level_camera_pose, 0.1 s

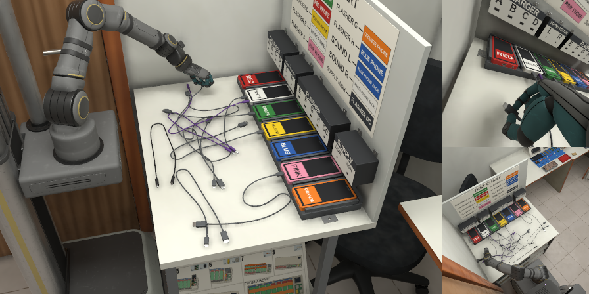R -74 927 1426, 10 96 25, 93 0 -38, 3, tips 15 27 90, 15 48 91, 6 38 53. Base. Camera 1760, -1 65 76, 100 1 0
R481732607510596525593500462003t500500500i500500500m500500500 B500500500

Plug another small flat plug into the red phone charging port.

R489736603509598516587500451000t501511496i502491495
